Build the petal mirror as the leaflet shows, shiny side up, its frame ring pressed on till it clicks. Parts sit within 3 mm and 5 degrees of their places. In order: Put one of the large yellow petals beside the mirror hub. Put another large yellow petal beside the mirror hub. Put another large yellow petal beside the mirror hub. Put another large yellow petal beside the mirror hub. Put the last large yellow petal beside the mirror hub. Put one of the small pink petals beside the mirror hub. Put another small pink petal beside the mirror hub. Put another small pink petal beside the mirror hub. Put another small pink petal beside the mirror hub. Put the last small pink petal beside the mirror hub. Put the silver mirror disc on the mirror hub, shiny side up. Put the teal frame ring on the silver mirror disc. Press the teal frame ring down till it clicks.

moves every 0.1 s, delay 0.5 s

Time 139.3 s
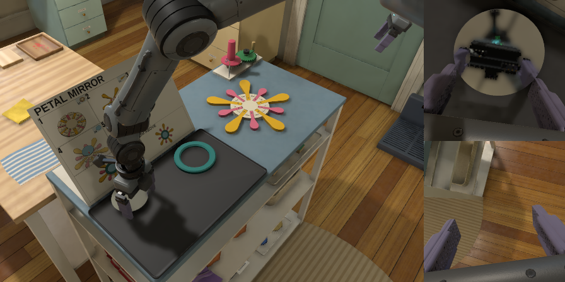C545 R660676552464593508530503595094e737591499 L451703390500600500546500589094e488567379

L500500499500500500504
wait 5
L501495501
L503490504
L507488509500499500500
L514489516
L520492523500498500500
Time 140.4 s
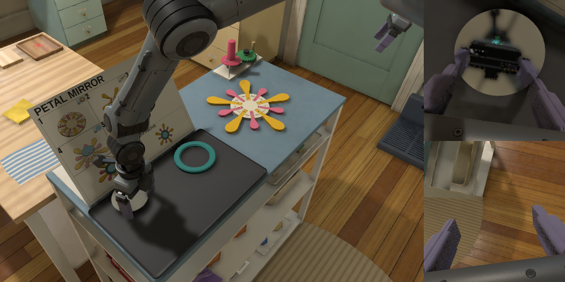C545 R660676552464593508530503595094e737591499 L451703390500600500546500589092e488567379

L524495528
L528497533500498500500
L531497535500498500500
L532498536500498500500
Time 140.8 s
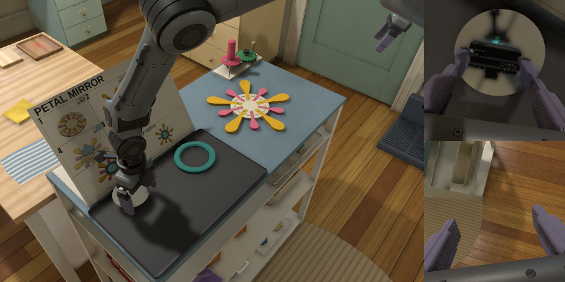C545 R660676552464593508530503595094e737591499 L453699392500600500545500589092e487563378

L532500537500498499500
L532501537500498499500
L532500537500498500500
L533500537500498500500
